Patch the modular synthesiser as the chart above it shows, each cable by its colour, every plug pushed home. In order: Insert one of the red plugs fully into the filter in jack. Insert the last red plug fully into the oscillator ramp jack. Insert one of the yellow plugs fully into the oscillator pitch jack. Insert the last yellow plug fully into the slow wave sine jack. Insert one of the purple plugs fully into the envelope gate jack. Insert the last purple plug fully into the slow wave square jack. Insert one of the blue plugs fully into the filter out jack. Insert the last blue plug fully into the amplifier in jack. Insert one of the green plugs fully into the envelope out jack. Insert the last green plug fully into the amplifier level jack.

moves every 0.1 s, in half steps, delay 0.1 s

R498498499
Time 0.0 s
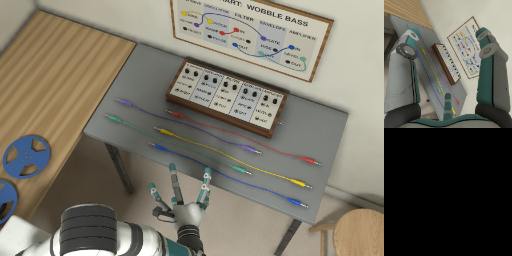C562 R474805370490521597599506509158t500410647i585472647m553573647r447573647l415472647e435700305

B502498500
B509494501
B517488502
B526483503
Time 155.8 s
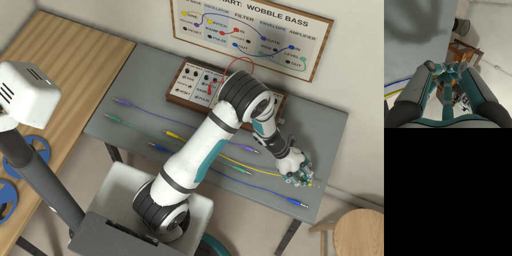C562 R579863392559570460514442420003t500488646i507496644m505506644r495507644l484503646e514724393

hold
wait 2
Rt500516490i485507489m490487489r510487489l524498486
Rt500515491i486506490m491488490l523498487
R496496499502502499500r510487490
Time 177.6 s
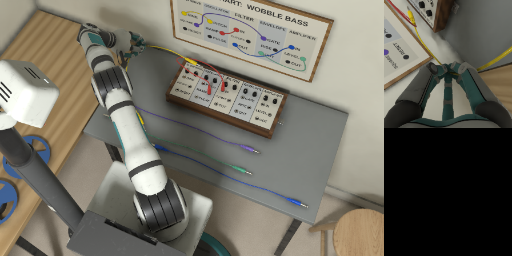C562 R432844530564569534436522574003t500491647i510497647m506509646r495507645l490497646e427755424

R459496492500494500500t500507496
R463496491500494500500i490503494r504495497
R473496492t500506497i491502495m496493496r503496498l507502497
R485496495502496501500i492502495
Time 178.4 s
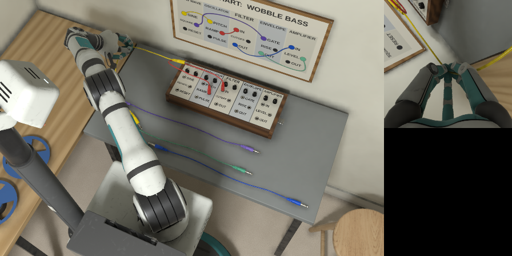C562 R421844529561569538432522570004t500491647i510497647m506510646r495507645l490497646e423756422

Rt500504498l504501498
Rt500504498i495501498m498497498r501499499
Rt500503498l503501498
Ri496501498m499497498r501499500
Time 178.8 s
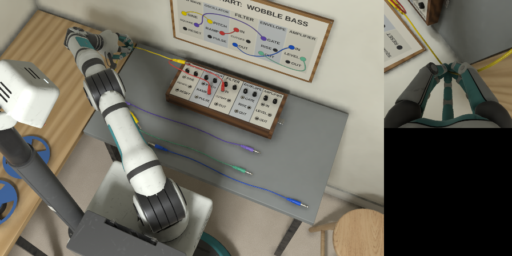C562 R421844529561569538432522570005t500490647i511497647m507510647r494508646l489497647e423756422

hold
Rt500504498i496501498l504501498
Rt500505498i494501497m497495497r502497498l506502497
Rm496494497
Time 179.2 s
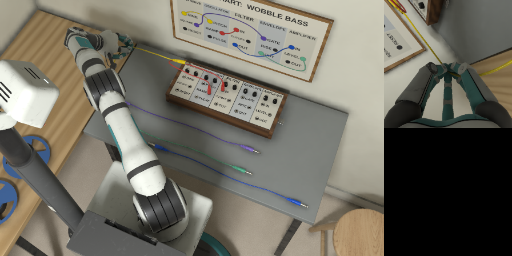C562 R421844529561569538432522570006t500490647i510497647m507511647r494508646l488496647e423756422

hold
Rm498496498l505501498
R501498496t500504498i496500498m499497498r501498499l504501498
Rt500503498m499498499r500499499l503501498
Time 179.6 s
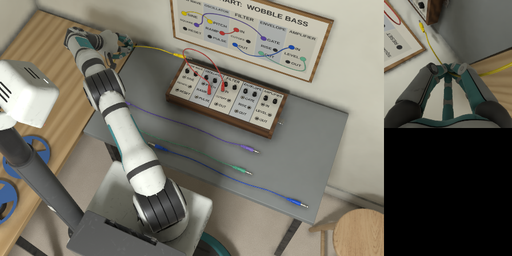C562 R420844529561569538432522570004t500491647i509498647m506509646r494508646l489497647e423756421

Rt500500499i499499499m499498500r500499501l502500500
Ri499500499
hold
Rl503501499
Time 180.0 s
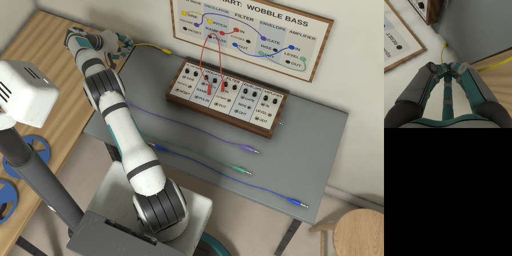C562 R420844529561569538432522570007t500489647i511497648m507510648r493509647l488496648e423756421

Rr501499499
hold
hold
hold
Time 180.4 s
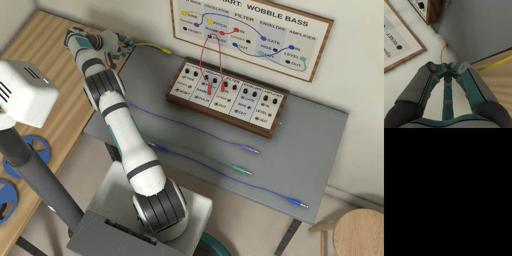C562 R421844529561569538432522570007t500489647i511496648m507510648r493509647l488496648e423756421

hold
hold
R499494489
R497490482500498500500
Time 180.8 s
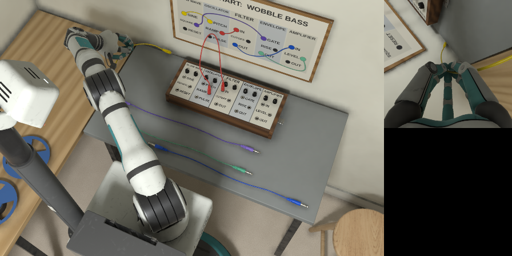C562 R421844529561569538432522570007t500489647i511496648m507510648r493509647l488496648e423756421

R496488480
hold
hold
R501498498
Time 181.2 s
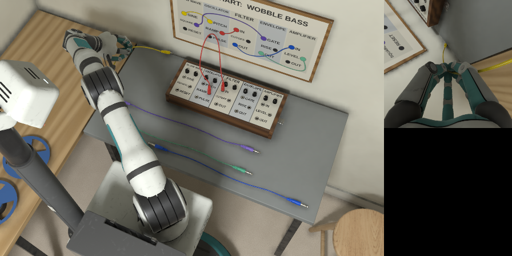C562 R420842526561569539431522569007t500489647i511496648m507510648r493509647l488496648e422752420

hold
R501496496
hold
R500494494t500505499i495502499m496495499r503496499l506502499
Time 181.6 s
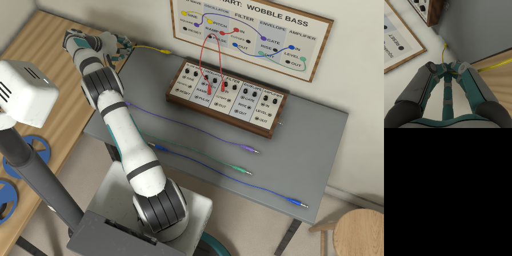C562 R420843526561569539431522569007t500489647i511496648m507510648r493509647l488496648e422752420

R499490489500498500500t500506499i492502501m495493501r504494501l508503501
R495480482499496502500t500507499i492502501r504494501l509503500
R491472474499496502500t500508499i490503499m493492498r506492500l511503498
R487470465500496500500t500510499i490503496m493491496r506492497l511503496
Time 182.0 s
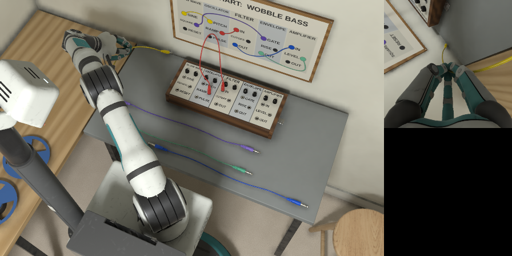C562 R419841525560570539430522568005t500490649i510497651m506509651r494508650l489497652e422748419

R485480458500496500500t500510498i490503496m494491496l510503496
R485492454500496500500t500511494i486504494m491487493r508489494l515505493
R483504451500496500500t500516490i478507489m487481489r513482490l522507489
R483512451500494500500t500520487i471509483m482475483r517476484l529509483
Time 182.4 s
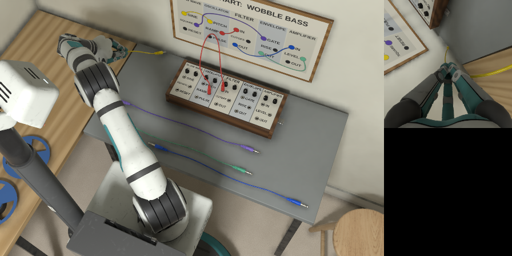C562 R416837517559570542428522566003t500492651i510497652m506509652r494508652l490497652e421739414

R485516454500492500500t500520487i471509483r518476483l529509483
R486520456500492500500m483475483
R486524456500492500500
R487526459500490500500
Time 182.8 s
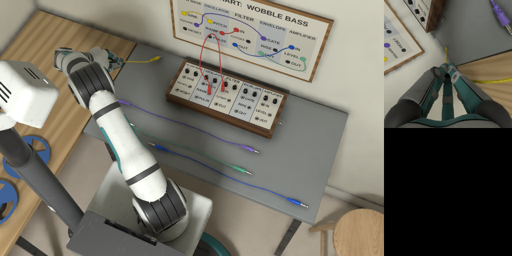C562 R412841507556569545424522561001t500491650i508497651m505508651r495506651l491496651e419734410

R487528461500490500500r517478484
R488532463498490499500
R489536466498490499500
R488538469499492502500
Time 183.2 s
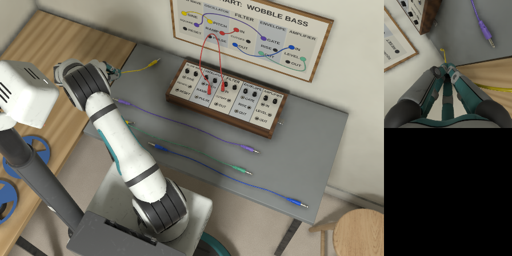C562 R409847499553569549420522556001t500491650i508497651m505507651r495506651l491496651e417732408

R491540472499492502500
R493542475500494500500
R492544479500494500500
R491546481500494500500
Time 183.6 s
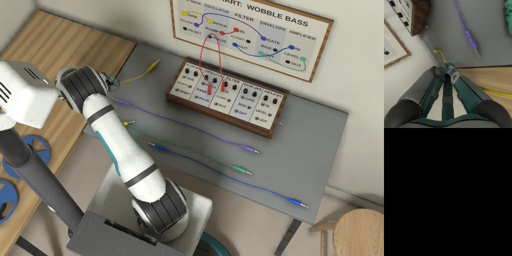C562 R407857494550570552417522551001t500491650i508497651m505507651r495506651l491496651e414735408

R493544481500494500500
R495540482500494500500
R496534484500494500500
R497524489
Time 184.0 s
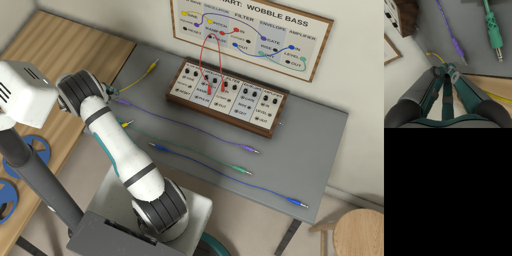C562 R405867491548569554415523547001t500491650i508497651m505507651r495506651l491496651e411740409

R498512493
R499504496501498502500
hold
R502498499500500500500
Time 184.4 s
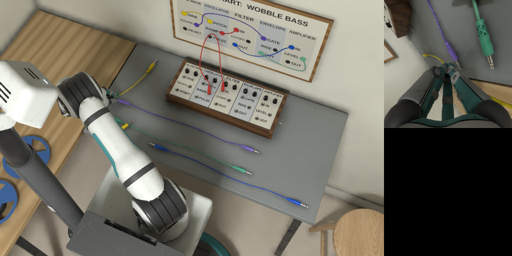C562 R404871489546570555414522545001t500491650i508497651m505507651r495506651l491496651e410742409

hold
hold
hold
hold
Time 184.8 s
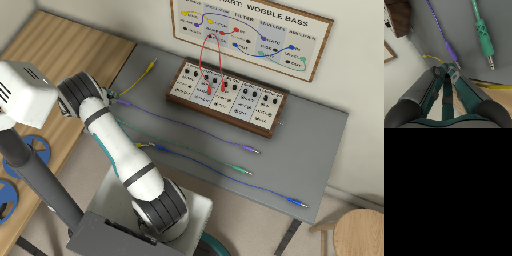C562 R404871489546570555414522545001t500491650i508497651m505507651r495506651l491496651e411742409

hold
hold
hold
hold
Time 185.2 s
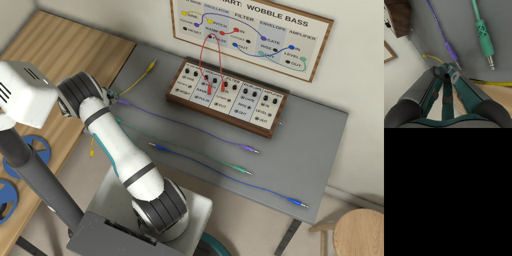C562 R404871489546570555414522545001t500491650i508497651m505507651r495506651l491496651e411742409

hold
hold
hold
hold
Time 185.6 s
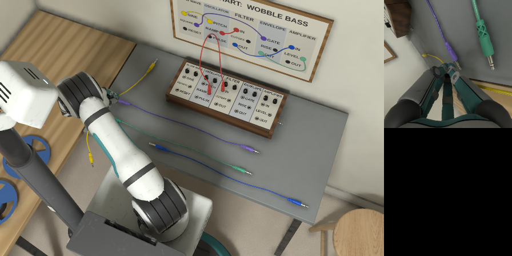C562 R404871489546570555414522545001t500491650i508497651m505507651r495506651l491496651e411742409

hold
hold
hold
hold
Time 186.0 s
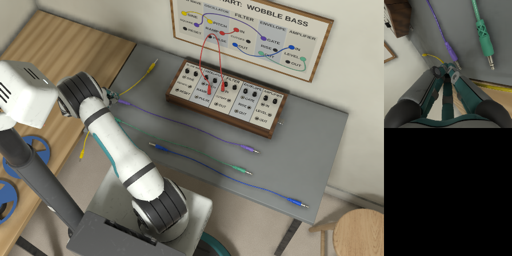C562 R404871489546570555414522545001t500491650i508497651m505507651r495506651l491496651e411742409

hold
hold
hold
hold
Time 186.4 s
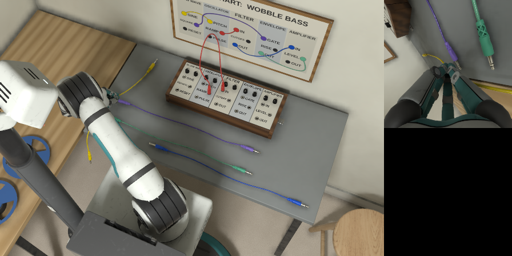C562 R404871489546570555414522545001t500491650i508497651m505507651r495506651l491496651e411742409

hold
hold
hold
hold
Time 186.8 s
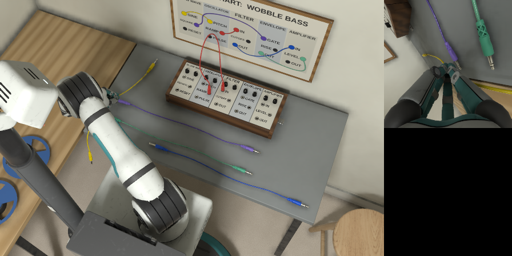C562 R404871489546570555414522545001t500491650i508497651m505507651r495506651l491496651e411742409

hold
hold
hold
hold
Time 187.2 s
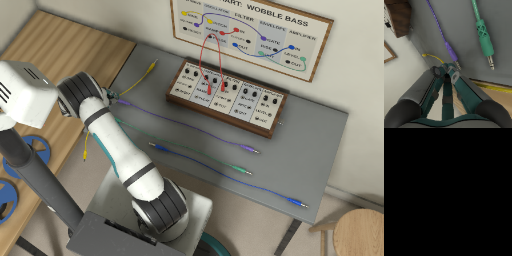C562 R404871489546570555414522545001t500491650i508497651m505507651r495506651l491496651e411742409

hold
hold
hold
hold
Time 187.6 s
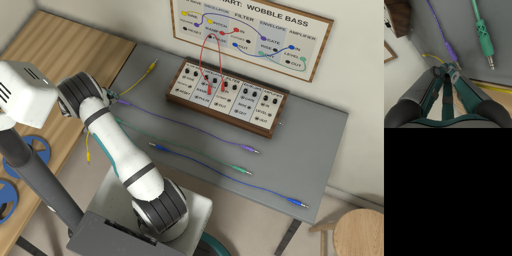C562 R404871489546570555414522545001t500491650i508497651m505507651r495506651l491496651e411742409

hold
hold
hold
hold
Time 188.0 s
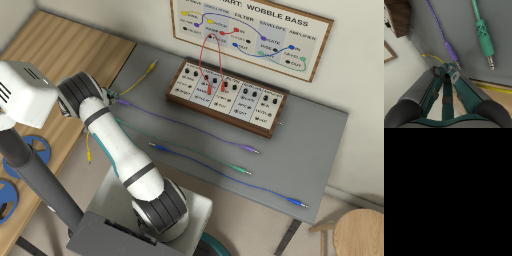C562 R404871489546570555414522545001t500491650i508497651m505507651r495506651l491496651e411742409

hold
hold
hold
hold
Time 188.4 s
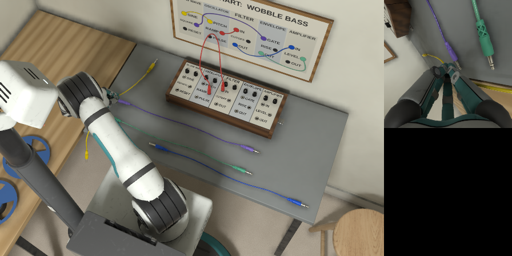C562 R404871489546570555414522545001t500491650i508497651m505507651r495506651l491496651e411742409

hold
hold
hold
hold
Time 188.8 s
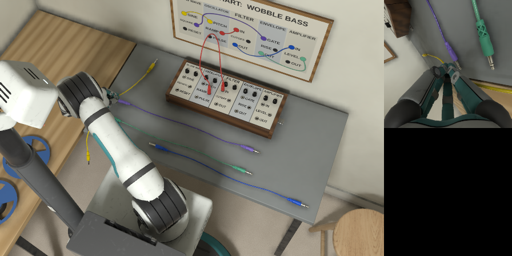C562 R404871489546570555414522545001t500491650i508497651m505507651r495506651l491496651e411742409

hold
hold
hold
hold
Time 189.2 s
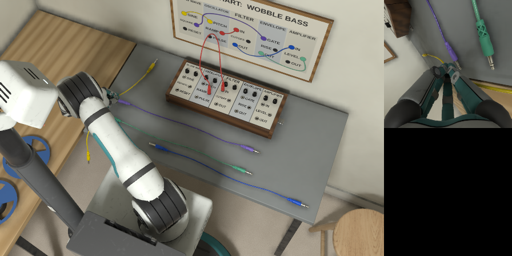C562 R404871489546570555414522545001t500491650i508497651m505507651r495506651l491496651e411742409

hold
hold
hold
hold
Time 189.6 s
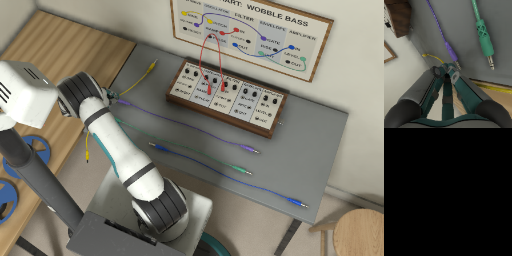C562 R404871489546570555414522545001t500491650i508497651m505507651r495506651l491496651e411742409

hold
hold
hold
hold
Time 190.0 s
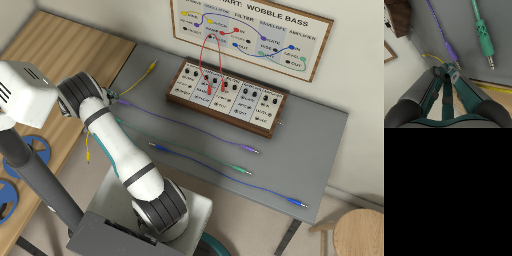C562 R404871489546570555414522545001t500491650i508497651m505507651r495506651l491496651e411742409

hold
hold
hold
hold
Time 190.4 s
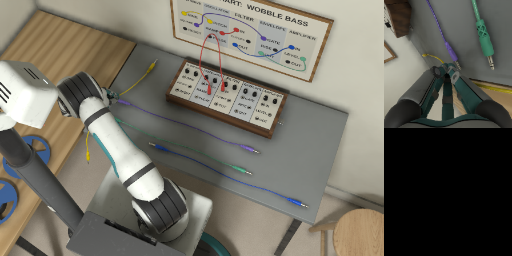C562 R404871489546570555414522545001t500491650i508497651m505507651r495506651l491496651e411742409

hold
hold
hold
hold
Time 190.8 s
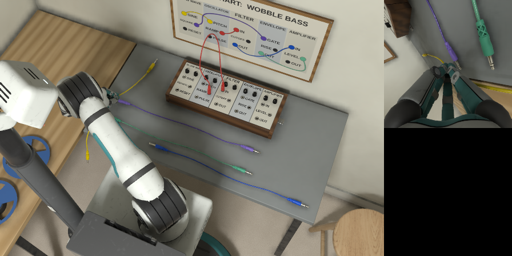C562 R404871489546570555414522545001t500491650i508497651m505507651r495506651l491496651e411742409

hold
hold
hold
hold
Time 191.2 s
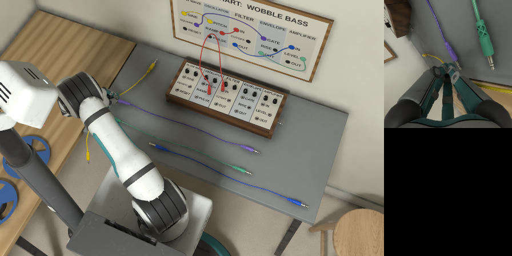C562 R404871489546570555414522545001t500491650i508497651m505507651r495506651l491496651e411742409

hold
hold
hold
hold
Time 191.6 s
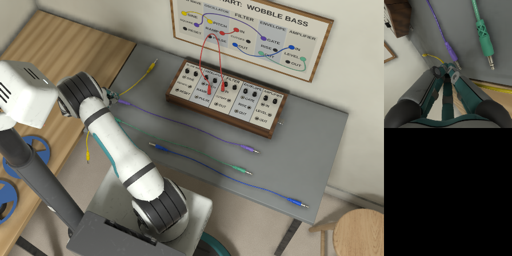C562 R404871489546570555414522545001t500491650i508497651m505507651r495506651l491496651e411742409

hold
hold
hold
R501484496499500502500
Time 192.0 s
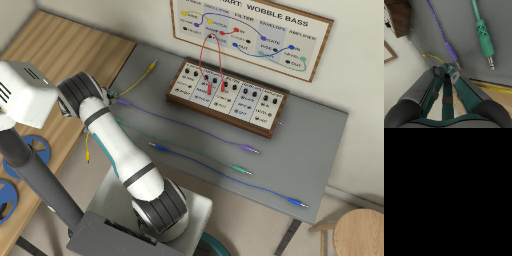C562 R404871489546570555414522545001t500491650i508497651m505507651r495506651l491496651e411742409

R501466496498500501500
R504440495497500503500
R506420493494500505500
R506406495494500507500
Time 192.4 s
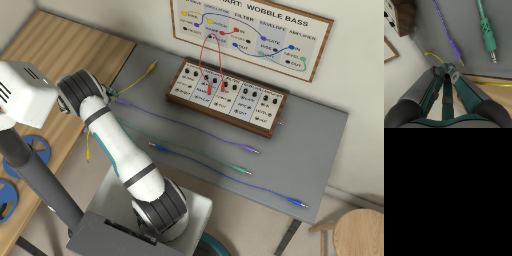C562 R404864489546571554413522545001t500491650i508497651m505507651r495506651l491496651e412736407

R506404495494500507500
R506404495494502505500
R506402493493502504500
R508402494492504506500
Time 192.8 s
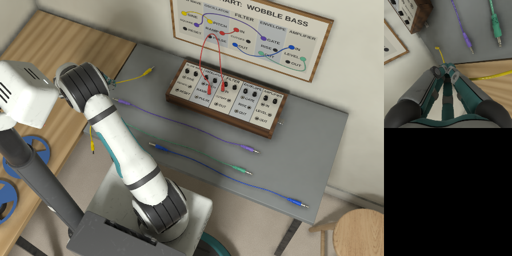C562 R405844488542575550412520544001t500491650i508497651m505507651r495506651l491496651e419721401

R510402495491506508500
R510402495491508508500
R512404495492508506500
R519406491492510506500
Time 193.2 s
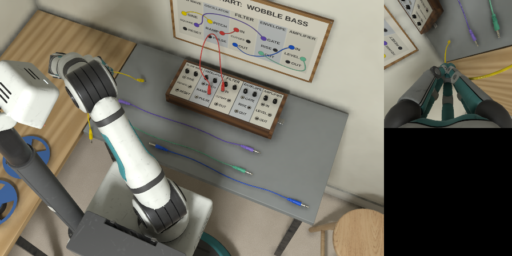C562 R407824487540581544413518546001t500491650i508497651m505507651r495506651l491496651e427709393

R527410487494514507500
R537418482494522507500
R544430478494530507500
R547446474496534505500
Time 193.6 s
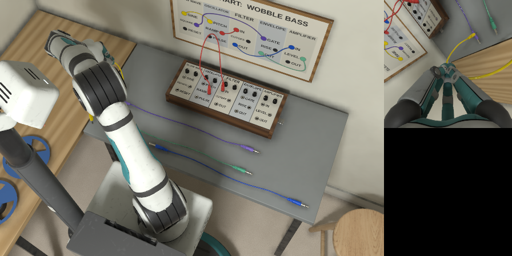C562 R412805484540585535418516554001t500491650i508497651m505507651r495506651l491496651e435702386

R550458473497536503500
R550468471497538503500
R552474472499538504500
R555482468499536504500
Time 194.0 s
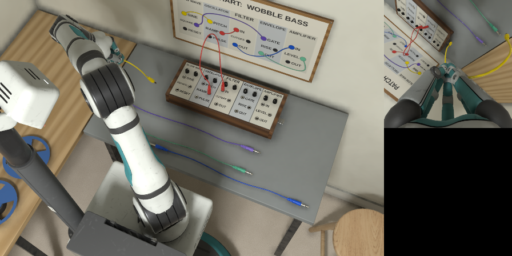C562 R423795479544587522434515574001t500491650i508497651m505507651r495506651l491496651e440698383

R558484465497536503500
R563486462498536501500
R570490460500536500500
R573496457501536498500
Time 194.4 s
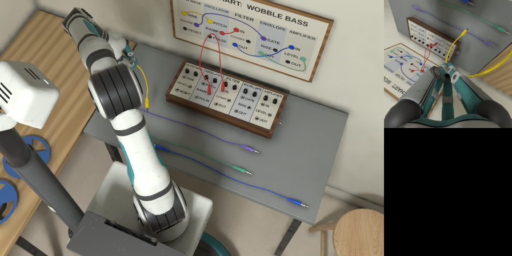C562 R435792472546588509456515589001t500491650i508497651m505507651r495506651l491496651e444696380

R576500456501536498500
R578502454499536498500
R580502455499536498500
R581504453499536498500
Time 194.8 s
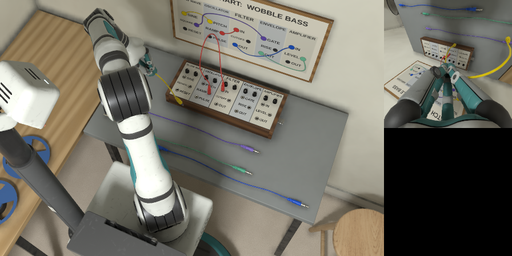C562 R451792462548588496482515597001t500491650i508497651m505507651r495506651l491496651e450693377

R583506454499532498500
R583506454499524496500
R585506454499518496500
R585506454497512495500
